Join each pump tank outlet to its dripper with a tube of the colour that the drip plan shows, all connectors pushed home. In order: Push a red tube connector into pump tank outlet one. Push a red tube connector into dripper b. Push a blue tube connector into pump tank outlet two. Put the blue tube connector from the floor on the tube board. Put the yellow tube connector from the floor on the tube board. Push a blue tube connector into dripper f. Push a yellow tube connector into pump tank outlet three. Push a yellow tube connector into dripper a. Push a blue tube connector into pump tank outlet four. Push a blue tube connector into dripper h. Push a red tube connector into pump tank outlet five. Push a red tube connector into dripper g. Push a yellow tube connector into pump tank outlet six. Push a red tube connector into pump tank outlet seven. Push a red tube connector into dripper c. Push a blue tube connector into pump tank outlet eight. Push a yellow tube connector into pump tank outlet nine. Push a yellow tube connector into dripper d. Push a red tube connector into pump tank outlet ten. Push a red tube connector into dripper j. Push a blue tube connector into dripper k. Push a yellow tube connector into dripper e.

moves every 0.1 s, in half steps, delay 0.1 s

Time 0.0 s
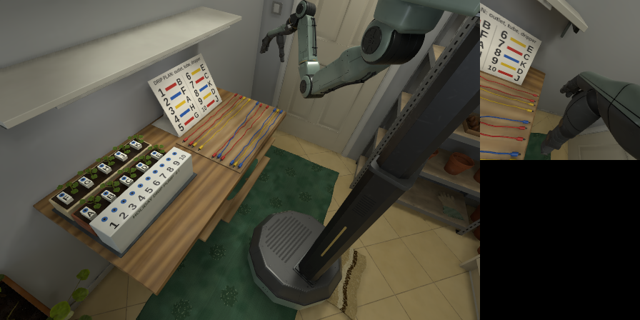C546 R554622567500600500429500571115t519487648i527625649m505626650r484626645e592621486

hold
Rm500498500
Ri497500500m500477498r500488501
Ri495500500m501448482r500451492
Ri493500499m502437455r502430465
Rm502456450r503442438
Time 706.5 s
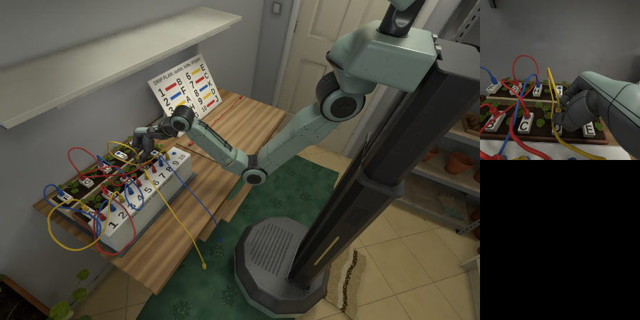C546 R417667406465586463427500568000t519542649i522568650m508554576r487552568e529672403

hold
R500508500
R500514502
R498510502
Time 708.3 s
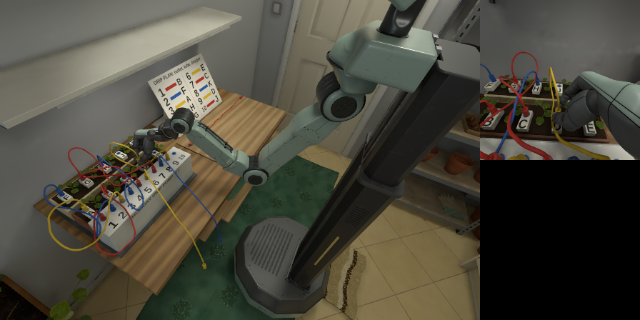C546 R417669406466587463427500568000t520542648i524568650m508554576r487552568e530673403

R498508502498500498500t503530488i504469486r500500501
R498512502t506543478i507458475
R500518502498500498500t506544478i508457475
R502526500r500500499
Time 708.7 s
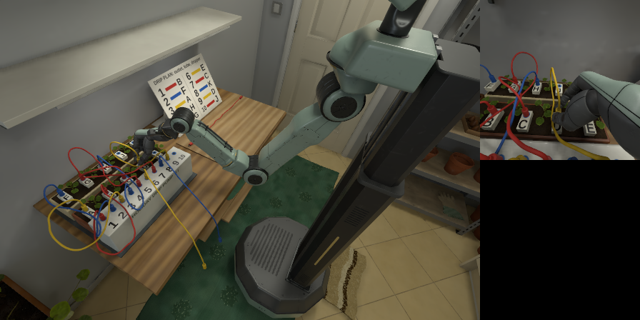C546 R417670406466586462427501568000t520543648i522567650m508554576r487552568e531673403

R502534500499500496500i509457474
R504544499500500492500i509456474
R502546500
R502534500
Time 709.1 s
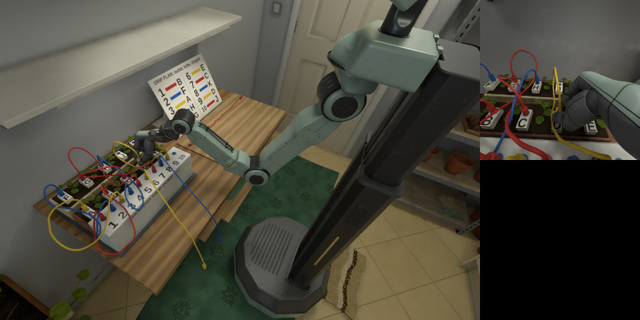C546 R417672406466586462427501568000t520543648i522568650m508554576r487551567e531673403

R500520500500500498500
R498506500500500500500
R498504500
R498504500500500500500
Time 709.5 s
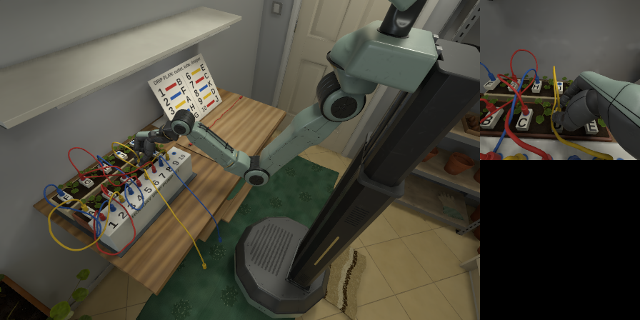C546 R417672406466586462427501568000t520543648i522567650m508554576r487551567e532673403

hold
hold
R500498502t505540481i508460478m500500499
R500494502t505536484i507464482
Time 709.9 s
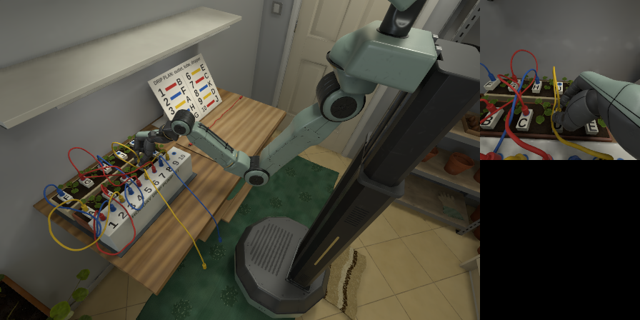C546 R417672406465586462427501568000t519543648i522568650m508554576r487551567e532673403

R498494502t504533486i506466484
Rt504532487i506468485
R500494502500500502500t504531488i506469486
Rt504530488i506470486
Rt504530489i506471487
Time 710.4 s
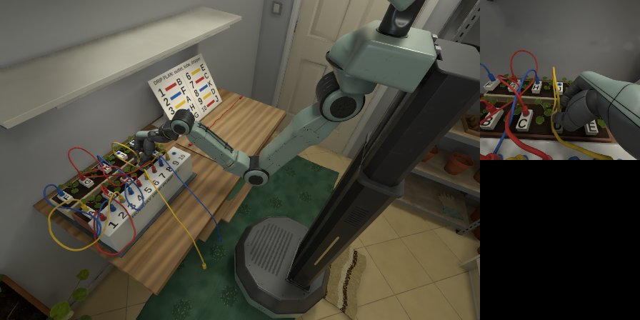C546 R416671406465586462427501568000t519542649i522567651m508554575r487551567e532673403

R502496500t503523492i504479491m500500502r500499503
R502498500t502512497i502491497m500499505r500499506
Rt501500499i500504499m500499511r500497511
Rt501495499i499509499m500499507
Rt501493500i498510499r500499506
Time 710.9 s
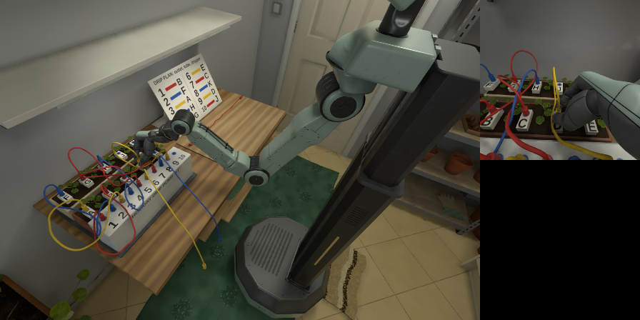C546 R417671406465586462427500568002t519540649i522570650m508552584r487549576e532673403

Rt501494500m500500503
R500502500t500498500i499502500
R503498504m500500503
R518480519i500498500m500500503
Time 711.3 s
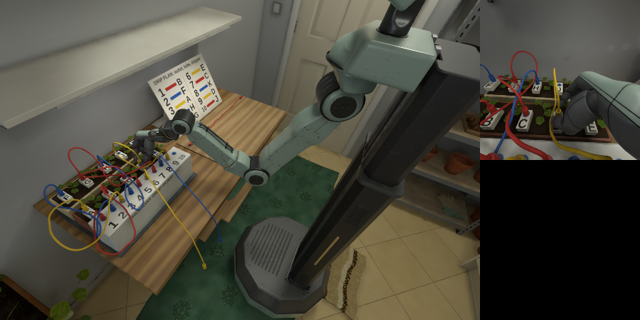C546 R417671406465586462427500568011t520535648i520578650m508552587r487548580e532673403

R536456537
R544432544
R544416544
R548414543502498498500
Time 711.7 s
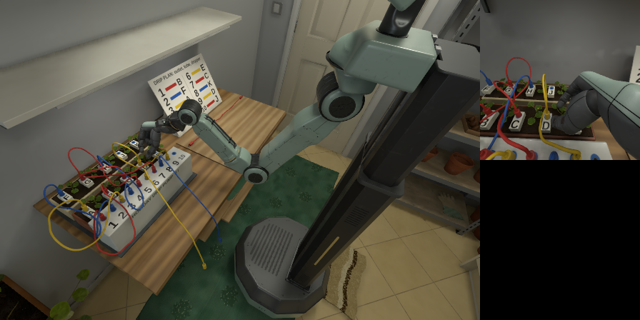C546 R424659414464585462427500568010t520535648i521577650m508552590r487548580e530672408

R554418544
R565432550502498498500t500504500i500497500
R575450556
R582472563500496500500i501496500
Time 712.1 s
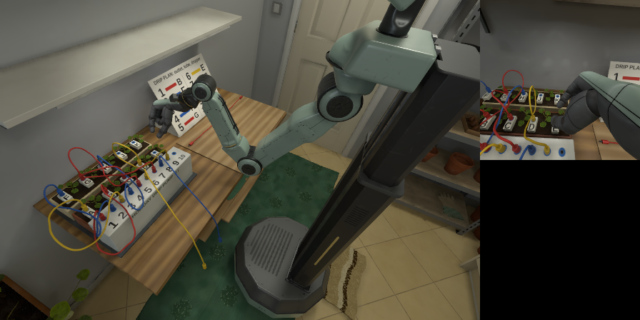C546 R438643424465586463426499568008t520537648i521575650m508552590r487548580e526669416

R587490564500494502500t500503500i501496500
R588504568503496504500t500503500
R586510570503498504500t500503500i500496500
R582514571506500501500t500503500
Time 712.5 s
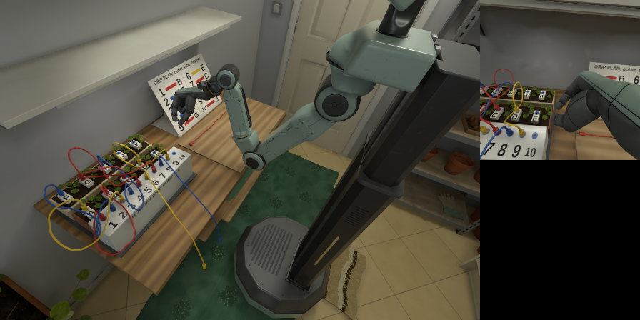C546 R456641439464586463425496566001t520541648i522571650m508552590r487548580e538673424

R577518576508502500500t500501500i500499500
R569522578506502499500t500505499i501495499m500500499r500500499
R563522577501500496500t499500500i500500501m499500500r500500499
R553520571497496496500t500501500i500499500m499500500
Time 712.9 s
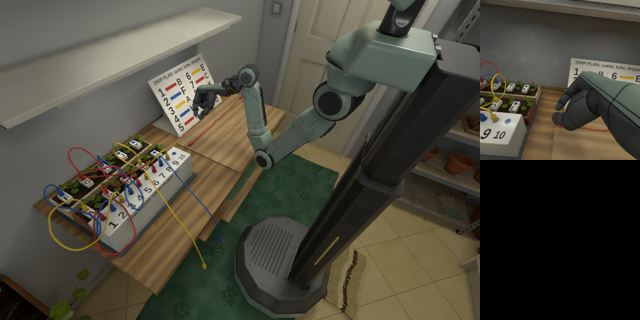C546 R473645456463587467425493566000t520545648i522567650m508552589r487548579e549675430

R544518566495494497500t501510497i502491496m500500498r500500498
R546520574497494496500t500499501i499500500m501500500r500500501
R550522586501494496500t500499500i499500500r500500501
R550522592509496492500t500499500m500500498r500500499
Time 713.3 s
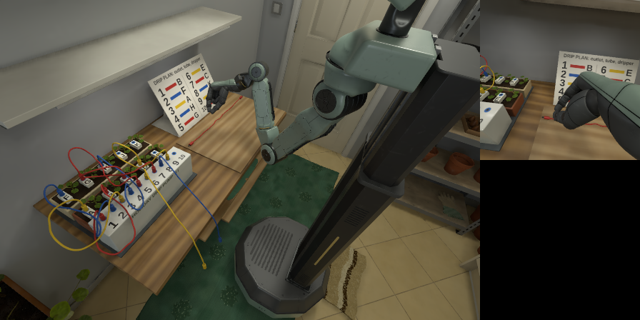C546 R484650472466587464422496563000t520546648i522565649m508552589r487548579e556674438

R544522593516498489500t500499501i500502501m500500501r500500501
R538524594520498486500m500500501r500500501
R534524593521498483500
R532524595525498483500
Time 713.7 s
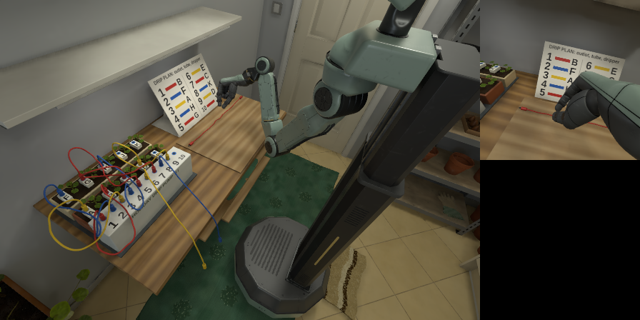C546 R494655493475593473420496560000t520545649i522568650m508552589r487548580e558671446

R528522596529498484500
R524522597531498483500
R522524596533498481500
R520524596535498483500
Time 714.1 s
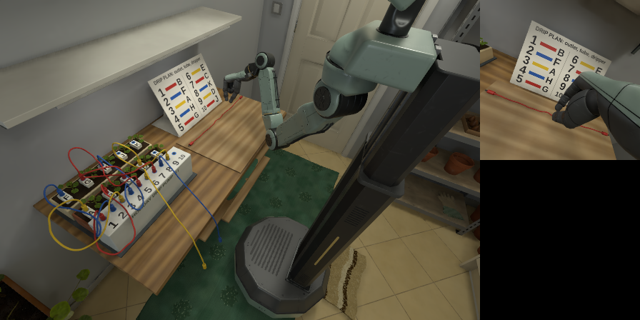C546 R501661516488599492418495557000t520545649i522568651m508552590r487548580e558667452

R518524596535498483500
R517524594537498482500
R517524594537498482500
R518526596537498482500
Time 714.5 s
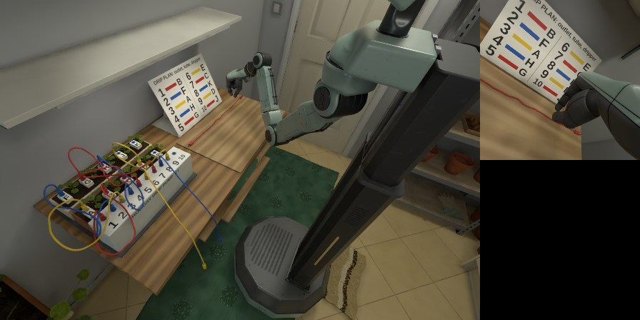C546 R507666538501599517416492554000t520545649i522568651m508552590r487548580e558666454

R518526596537498482500
R517526594537498482500
R518526596537496482500
R518526596537496482500
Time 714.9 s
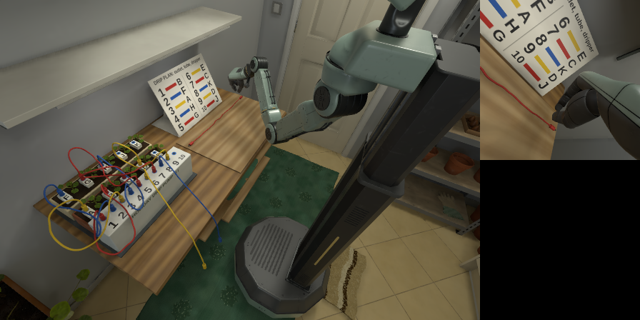C546 R512672561514590541414490550000t520545649i522568651m508552590r487548580e558664457

R517526590536498484500
R509516553522498489500
R499504515
R496496499
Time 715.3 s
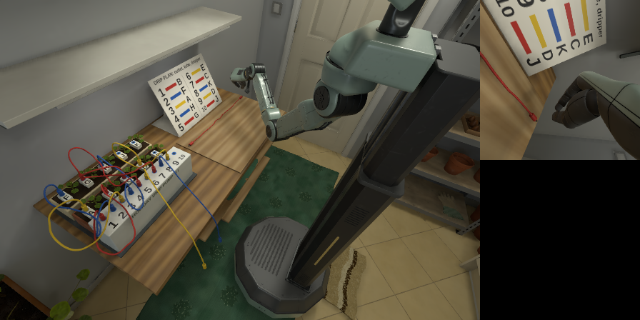C546 R516676577522579557412491546000t520545649i522568651m508552590r487548580e558663458

hold
hold
hold
R500536500500502502500
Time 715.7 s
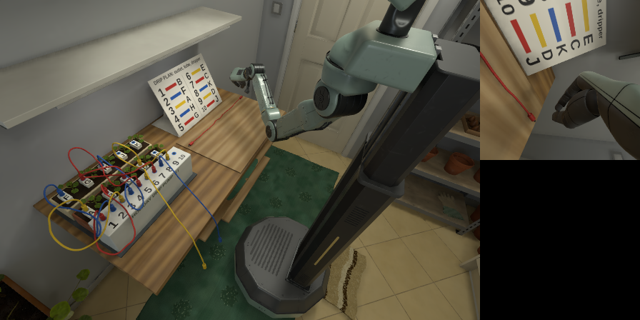C546 R515676577521579558412490546000t520545649i522568651m508552590r487548580e558663458

R500570498
R500580498502502500500
R498572500
R500558498
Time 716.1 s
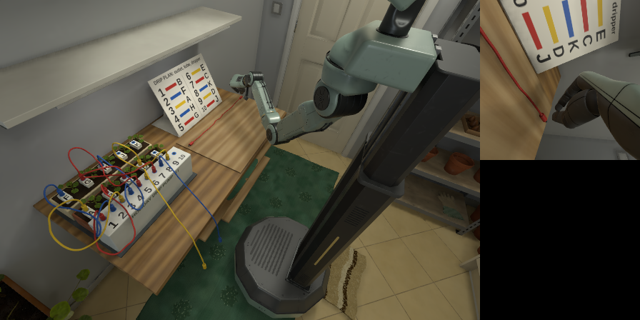C546 R515690577522578558413489547000t520545649i522568651m508552590r487549580e559667454

R502538502500500500500
R509518514498500502500
R516506527496498503500
R520500537495498503500
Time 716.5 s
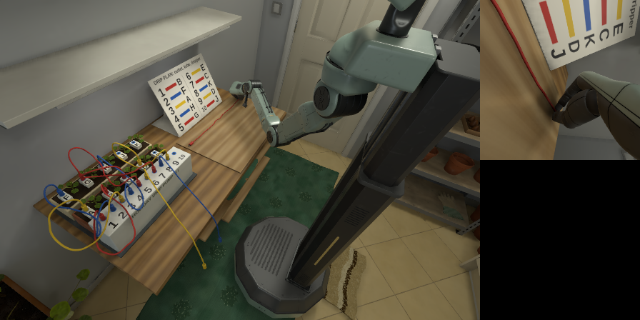C546 R516697579521579558413489547000t519545649i522568651m508552590r487548580e560665456

R521500541495498503500
R521500543495498503500
R523500540495498503500
R522502536
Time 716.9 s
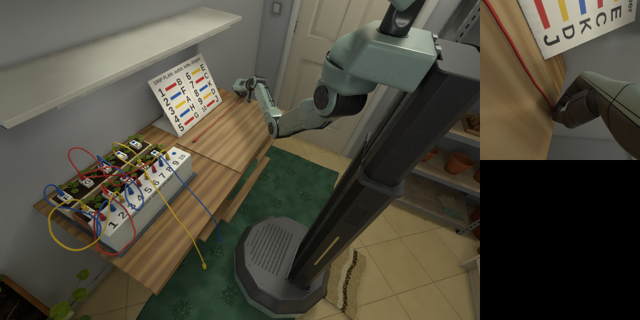C546 R521697588519582554412489546000t519545649i522568651m508552590r487548580e561659465

R517504533498500500500t500499500
R510502520t500496500i499504500
Rt500492500i499508500
Rt500490500i498510500
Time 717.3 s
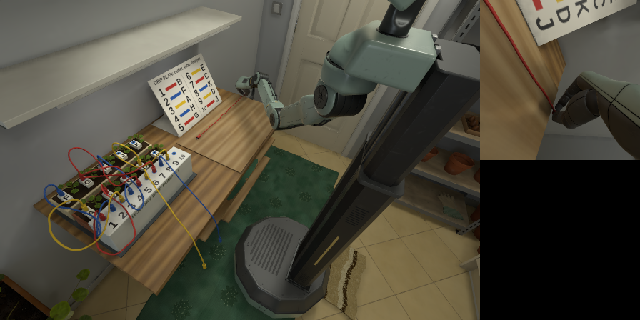C546 R524698594518583553412490546000t519542649i521570651m508552590r487548580e562655469

Rt500492500i499508500
hold
hold
hold
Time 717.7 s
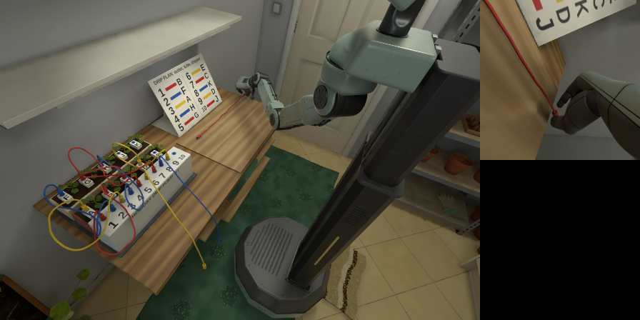C546 R524698593518583553412489546013t519534649i520579650m508552590r487548580e562655469

hold
hold
R500498500
R501494504
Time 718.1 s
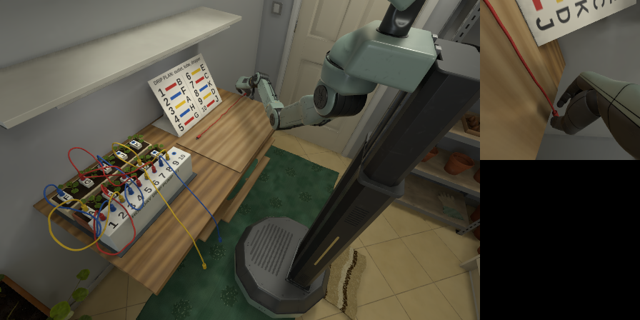C546 R524698593518583553412489546013t519533649i520579650m508552590r487548580e562655469

R504490507
R503492505
hold
hold
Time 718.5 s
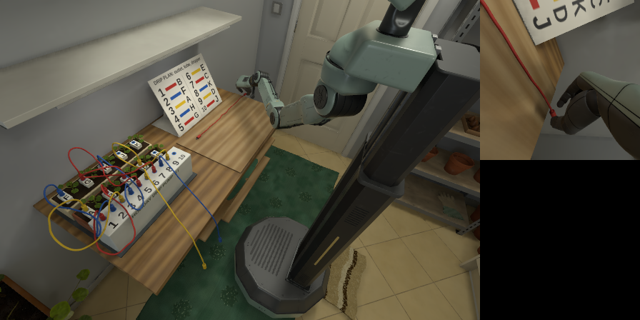C546 R524696594518583553412489546013t519533649i520579650m508552590r487548580e562654470

R498504500510502490500
R498510500519504482500
R495514497522504479500
R496514499522504477500
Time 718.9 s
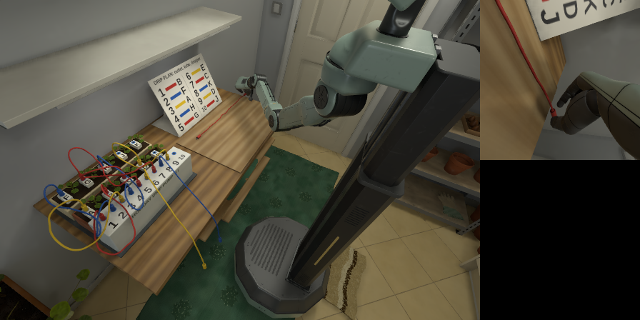C546 R525698595528574562412494547013t519533649i520579650m508552590r487548580e560657466

R498514500522504477500
R498512502520504479500
R498508498514502487500
hold
